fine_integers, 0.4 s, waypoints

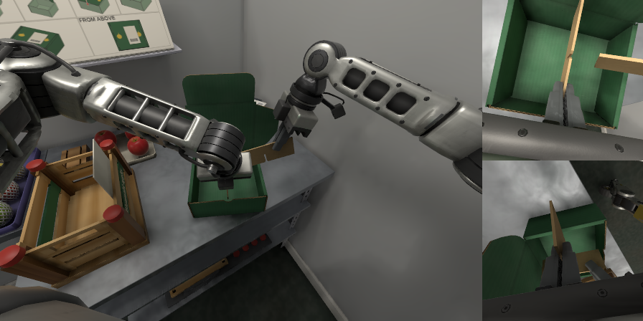R 492 4 182, -9 28 -96, -95 -32 0, 2. L 404 121 118, 40 13 -90, 32 -95 0, 2. Base. Head 13 46. Camera 119 18 495, 68 15 -72, 22 -98 0
49169,445,18228,-23939,17193,3575,225,40406,12097,11822,-29629,-4812,-6624,225,0,0,0,2196,8006

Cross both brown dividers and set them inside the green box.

48587,2564,16406,-22855,16371,5444,28,40456,12110,6317,-29639,-4820,-6654,25,-3,4,-2,2188,8006
